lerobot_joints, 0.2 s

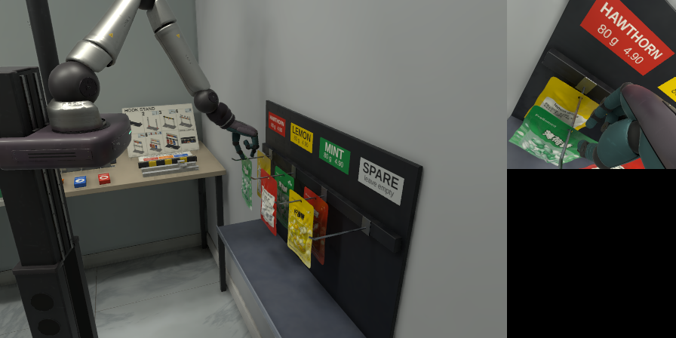R joints -55 48 -30 117 -8 -21 38, 503 224 1123, 10 3 -99, 97 21 10, 9, tips 15 30 125, 16 63 125, 6 44 74, -10 40 66, -21 39 60. Torso joints 977. Camera 438 -947 1522, 7 93 -36, 100 -8 0
{"j1.pos": -54.7, "j2.pos": 48.3, "j3.pos": -29.7, "j4.pos": 116.7, "j5.pos": -7.5, "j6.pos": -20.9, "j7.pos": 37.7, "grip.pos": 9, "thumb_x.pos": 14.8, "thumb_y.pos": 29.8, "thumb_z.pos": 124.7, "index_x.pos": 15.6, "index_y.pos": 63.2, "index_z.pos": 125.2, "middle_x.pos": 6.2, "middle_y.pos": 43.8, "middle_z.pos": 74.0, "ring_x.pos": -9.7, "ring_y.pos": 40.3, "ring_z.pos": 65.8, "little_x.pos": -21.3, "little_y.pos": 39.2, "little_z.pos": 59.7, "t1.pos": 976.7}

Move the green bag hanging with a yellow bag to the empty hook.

{"j1.pos": -49.3, "j2.pos": 49.7, "j3.pos": -24.6, "j4.pos": 112.8, "j5.pos": -11.6, "j6.pos": -15.2, "j7.pos": 38.6, "grip.pos": 9, "thumb_x.pos": 14.8, "thumb_y.pos": 29.9, "thumb_z.pos": 124.7, "index_x.pos": 15.1, "index_y.pos": 63.7, "index_z.pos": 125.9, "middle_x.pos": 6.1, "middle_y.pos": 43.8, "middle_z.pos": 73.9, "ring_x.pos": -9.7, "ring_y.pos": 40.3, "ring_z.pos": 65.8, "little_x.pos": -21.1, "little_y.pos": 39.2, "little_z.pos": 59.8, "t1.pos": 976.7}
